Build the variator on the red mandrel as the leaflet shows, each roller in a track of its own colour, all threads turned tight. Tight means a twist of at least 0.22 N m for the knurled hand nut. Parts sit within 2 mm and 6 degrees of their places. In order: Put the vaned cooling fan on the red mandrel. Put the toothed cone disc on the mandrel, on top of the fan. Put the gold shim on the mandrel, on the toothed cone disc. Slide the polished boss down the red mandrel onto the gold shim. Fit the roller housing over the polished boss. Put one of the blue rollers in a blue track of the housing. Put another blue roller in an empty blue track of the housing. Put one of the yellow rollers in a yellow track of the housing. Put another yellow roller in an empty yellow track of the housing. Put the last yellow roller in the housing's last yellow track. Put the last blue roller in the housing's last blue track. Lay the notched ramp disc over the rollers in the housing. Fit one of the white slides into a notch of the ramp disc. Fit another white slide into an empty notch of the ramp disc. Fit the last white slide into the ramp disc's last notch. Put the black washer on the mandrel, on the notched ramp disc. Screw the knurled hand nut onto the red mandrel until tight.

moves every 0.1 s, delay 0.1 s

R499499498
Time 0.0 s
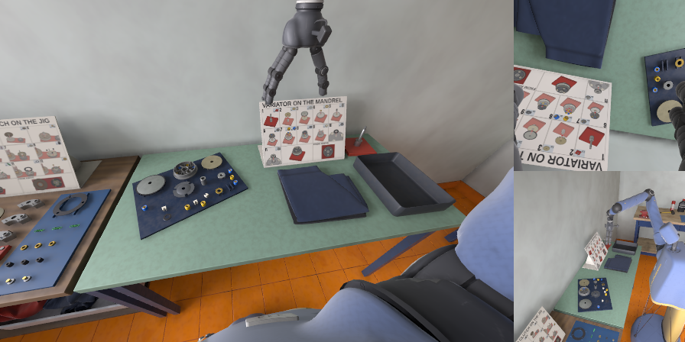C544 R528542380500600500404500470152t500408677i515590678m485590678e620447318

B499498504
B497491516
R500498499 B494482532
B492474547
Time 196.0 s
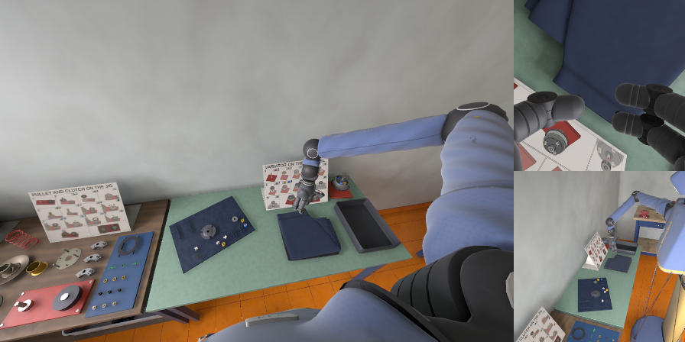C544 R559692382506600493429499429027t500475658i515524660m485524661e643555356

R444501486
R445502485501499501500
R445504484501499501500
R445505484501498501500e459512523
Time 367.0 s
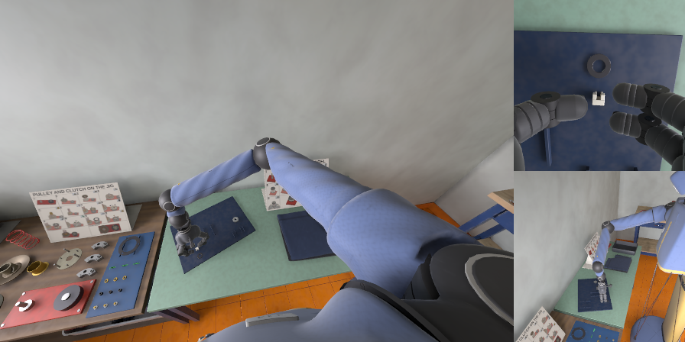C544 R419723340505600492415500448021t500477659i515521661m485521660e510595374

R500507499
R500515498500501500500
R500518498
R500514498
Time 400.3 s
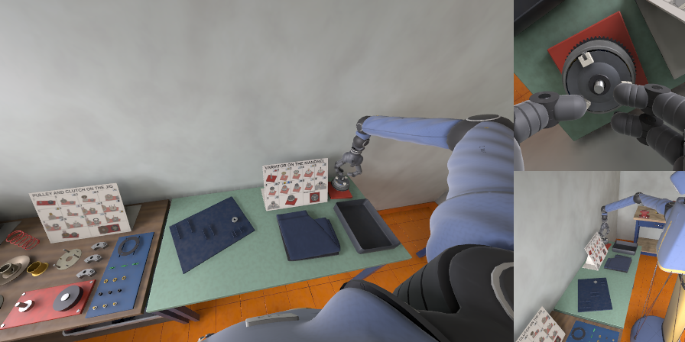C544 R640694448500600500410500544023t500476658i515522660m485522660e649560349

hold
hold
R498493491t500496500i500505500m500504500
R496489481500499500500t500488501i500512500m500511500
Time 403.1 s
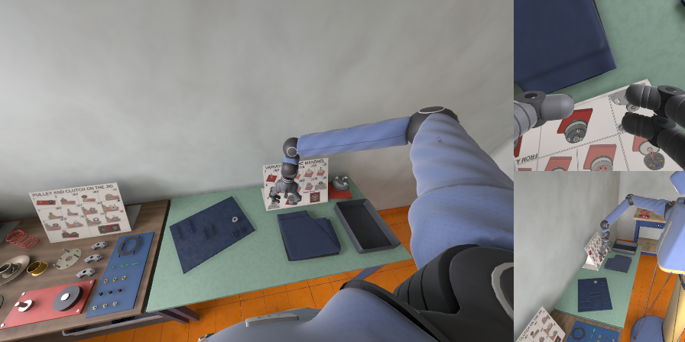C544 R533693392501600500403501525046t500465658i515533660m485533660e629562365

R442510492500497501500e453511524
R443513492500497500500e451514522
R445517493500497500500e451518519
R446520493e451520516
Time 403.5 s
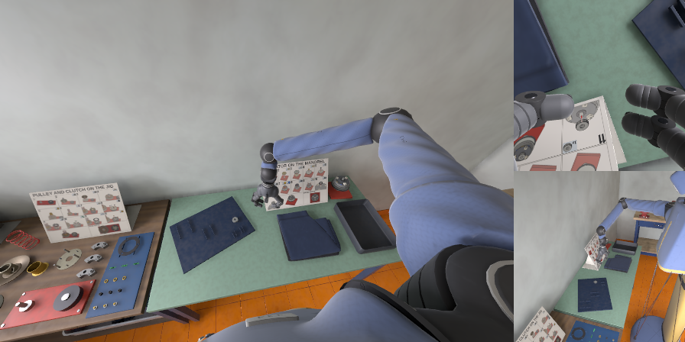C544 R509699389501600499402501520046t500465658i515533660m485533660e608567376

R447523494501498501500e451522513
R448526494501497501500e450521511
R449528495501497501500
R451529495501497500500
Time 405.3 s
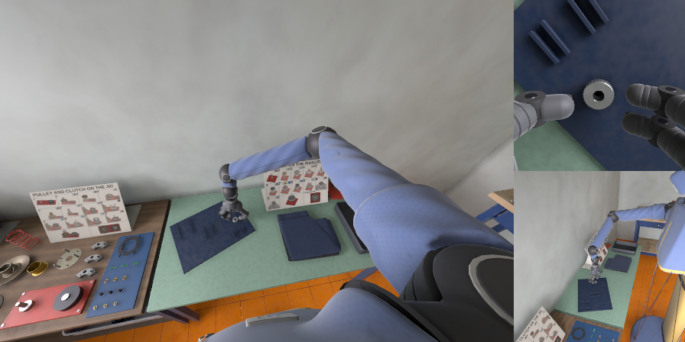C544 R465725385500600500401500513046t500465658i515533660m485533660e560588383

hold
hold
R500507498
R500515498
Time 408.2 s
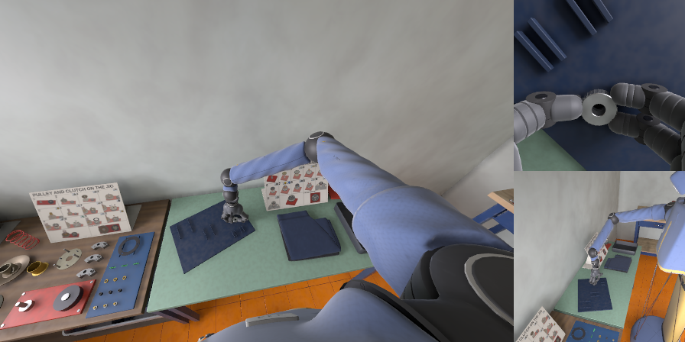C544 R465732385500600500401500513023t500474658i515519660m485520660e560593382

R499488499
R499486499
R499488499
R500493499
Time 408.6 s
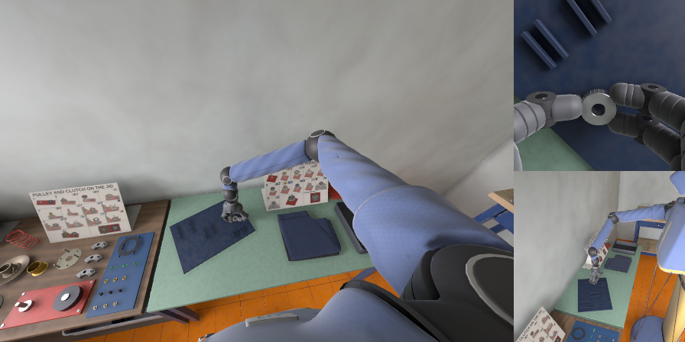C544 R465729385500600500401500513023t500474659i515519660m485519660e560591382

R500497499
hold
hold
R503489499500498500500e502490503
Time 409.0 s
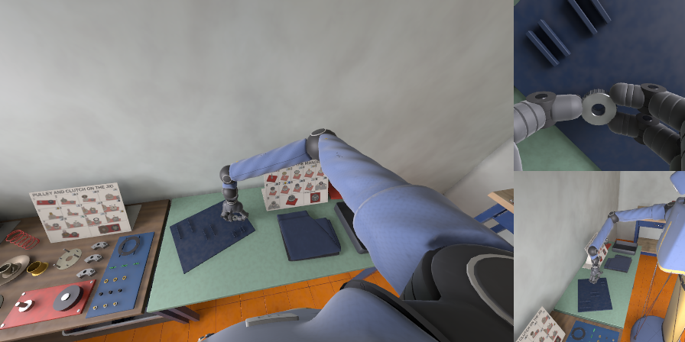C544 R465727385500600500401500513023t500474659i515519660m485519660e561590382

R510479499500494500500e511483504
R525473501500487500500e526477504
R541473502500479500500e540474502
R553471503499474500500e550469500
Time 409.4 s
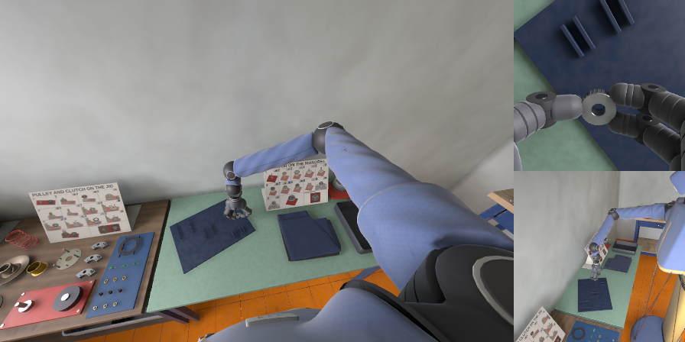C544 R473719385500600500400500500023t500474659i515519660m485519660e566584384

R559468504499471499500e554465497
R562468505499469499500e557466493
R564470505499468499500e558466489
R564475505499468499500e558470485
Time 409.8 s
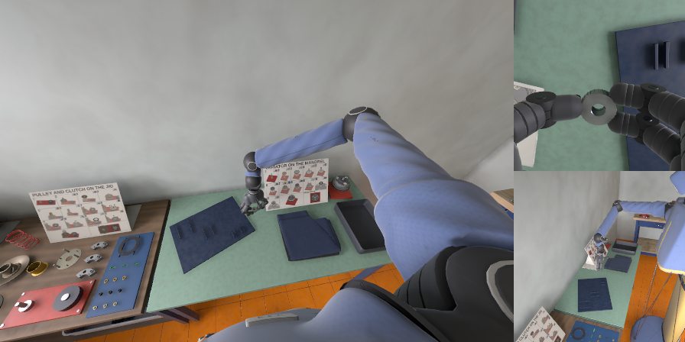C544 R497707388500600500409500458023t500474659i515519660m485519660e588570383

R565479506499468499500e558474481
R567484506499468499500e558479477
R568487507500468499500e557480474
R569490508500468499500e554481472
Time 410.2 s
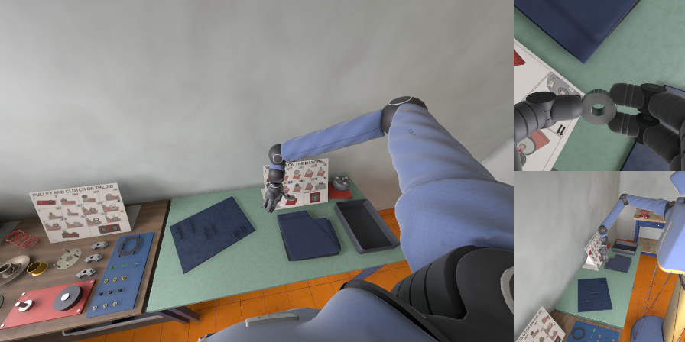C544 R525699391500600500438500422023t500474659i515519660m485519660e613558375

R568493508499469499500e551487470
R569495508499469499500e549489468
R569497508500468500500e546489468
R569497509500468500500e543491466
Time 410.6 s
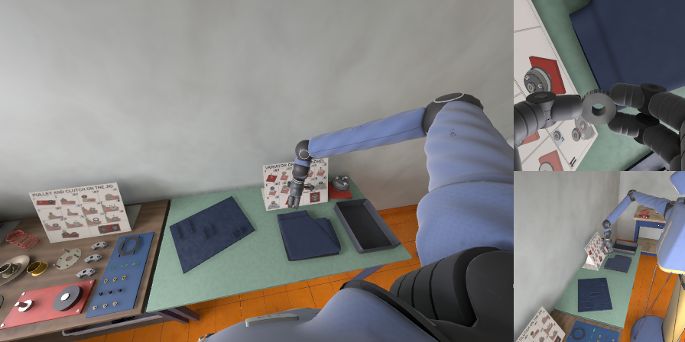C544 R553697395500600500479500402023t500474659i515519660m485519660e634552362

R569497509500469499500
R568496509500469499500
R568497508500469499500
R568497508500469499500
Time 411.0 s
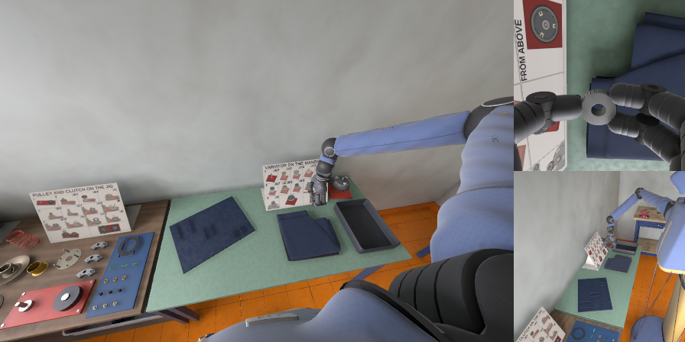C544 R582697399500600499524499403023t500474659i515519660m485519660e651549348

R569497509500468499500
R568497511500467500500
R567496515500467500500
R561497523500466499500
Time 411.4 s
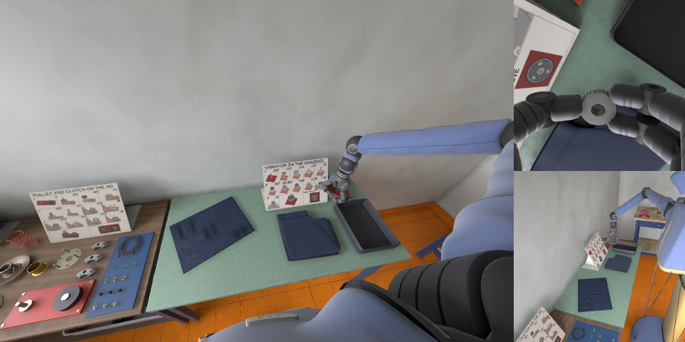C544 R610696405499600499565500424023t500474659i515519660m485519660e663549334

R556499532500464499500
R546501543500464499500
R539501551501464499500e480509527
R527501553501468499500e474515531
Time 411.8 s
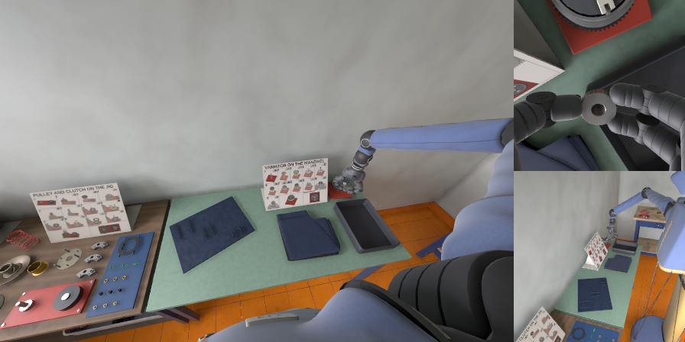C544 R632697420499600499594500466023t500474659i515519660m485519660e663549334

R518502548501473499500e471515533
R508501539501480499500
R504499526501487499500
R501498514501493499500
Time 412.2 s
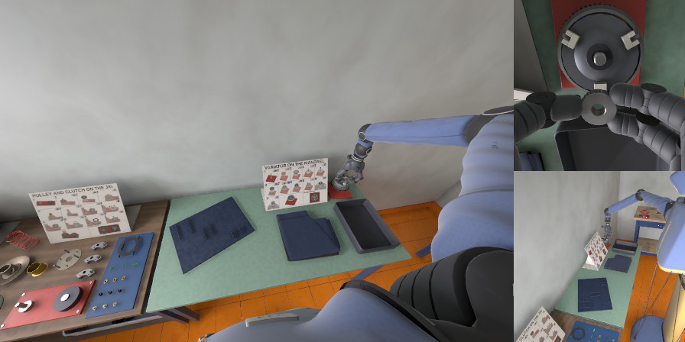C544 R640699438500600499600500500023t500474659i515519660m485519660e654553345

hold
hold
hold
R498498499
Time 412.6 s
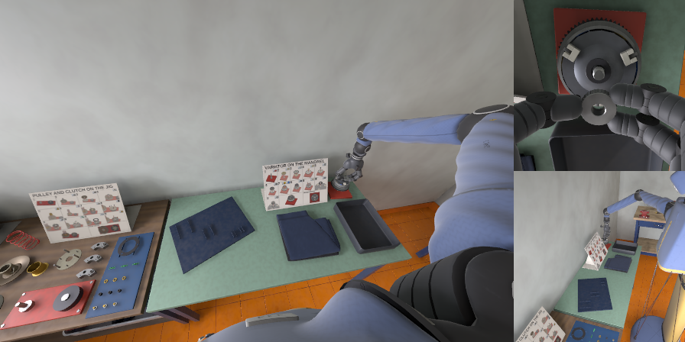C544 R640699441500600500600500504023t500474659i515519660m485519660e651553348

hold
hold
R498497498
hold
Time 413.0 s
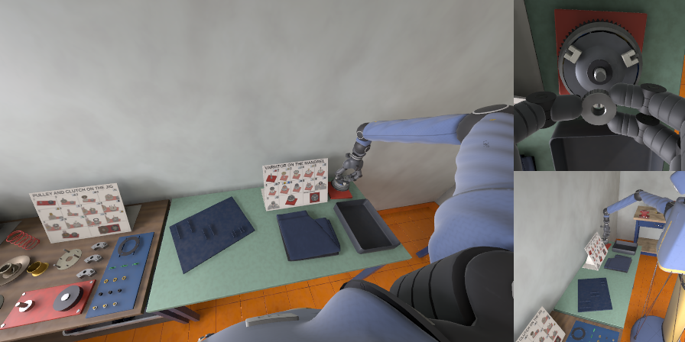C544 R640699441500600500600500504023t500474659i515519660m485519660e651553348

hold
hold
R499499506
R499499512
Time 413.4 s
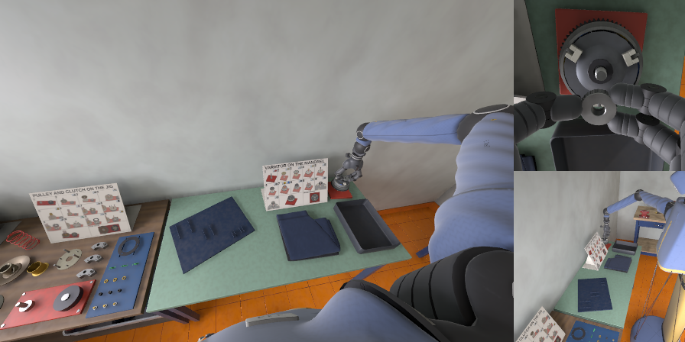C544 R640699441500600500600500504023t500474659i515519660m485519660e651553348

R498500515
R500501513
R499502508
R500502501
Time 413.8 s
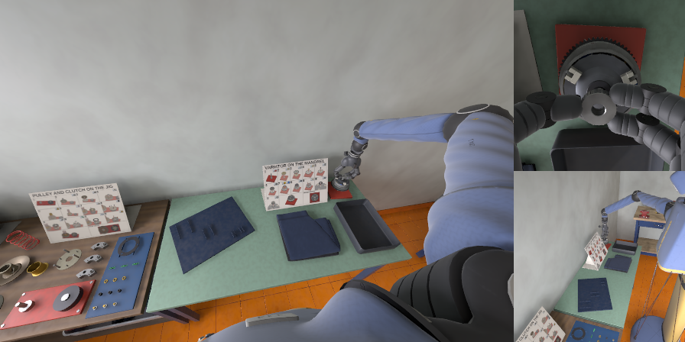C544 R640700447500600499600500504023t500474659i515519660m485519660e646555352

R500503498
R500503498
R499503499
R498503499
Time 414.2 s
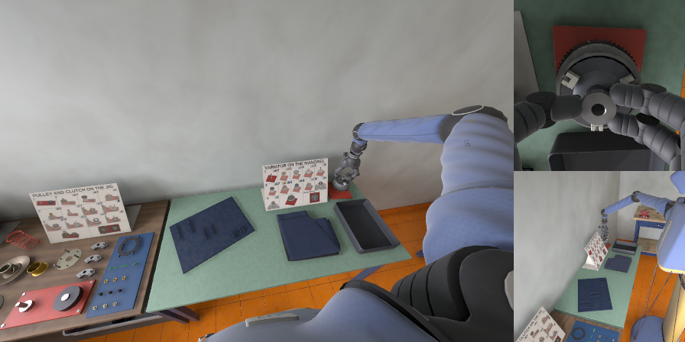C544 R640702448500600499600500504023t500474659i515519660m485519660e644556353

hold
R499499499
hold
hold
R499497499501511500500i500494498
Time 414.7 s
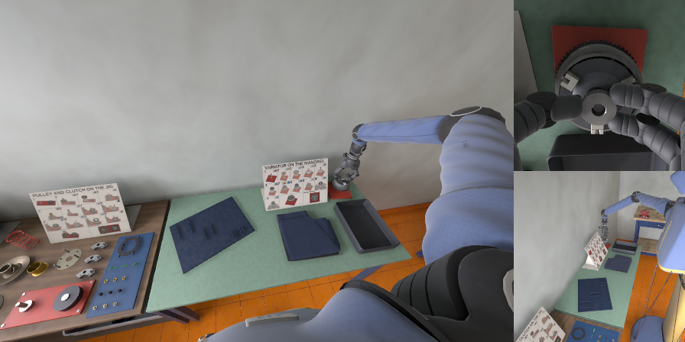C544 R640703448500600500600500504023t500474659i515519660m485519660e644557354

R499497499501525500500t500507497m500493497
R499497498500539500500i500495498
R499497498500548500500t500506497m500494497
R499498498501553500500
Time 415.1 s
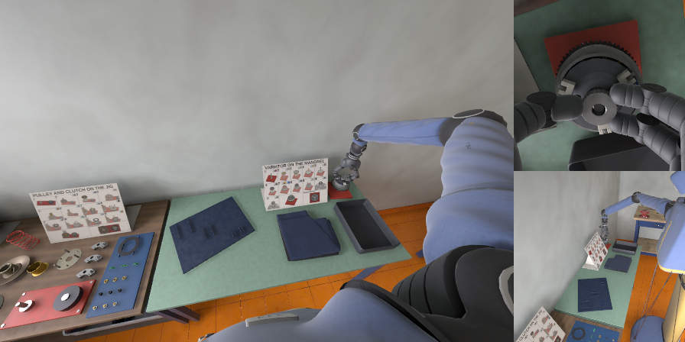C544 R640703448500600500596500473023t500474659i515519660m485520660e645559352

R499497498501554500500
R499498498500554500500e495513503
R498498498500553500500
R498497498500553500500
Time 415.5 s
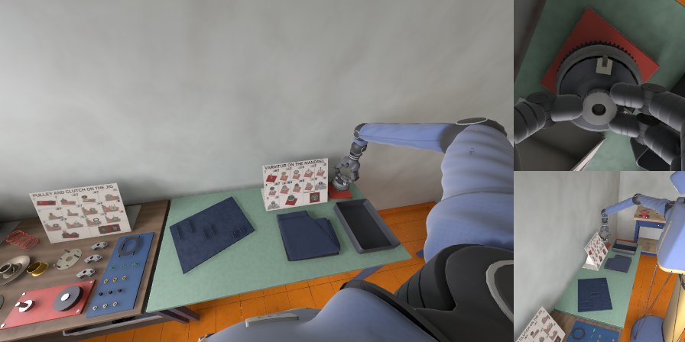C544 R640703447500600500551500414023t500474659i515519660m485520660e647564350

R498498498501552500500
R498498498501552500500
R498497498500552500500
R498498498500552500500
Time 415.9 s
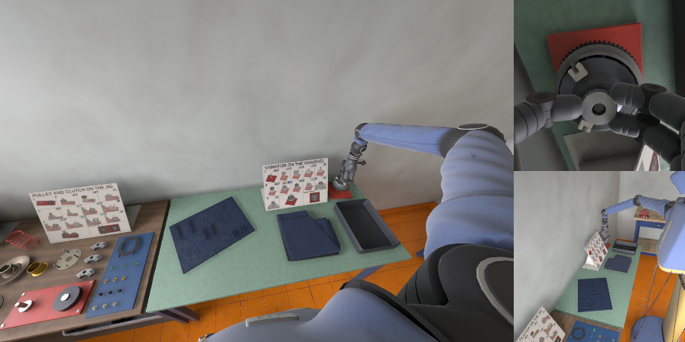C544 R640703447500600500478500402023t500474659i515519660m485520660e649567348

R498498499500552499500e493511504
R498497498501551499500
R498498499501552500500
R498498499501552500500
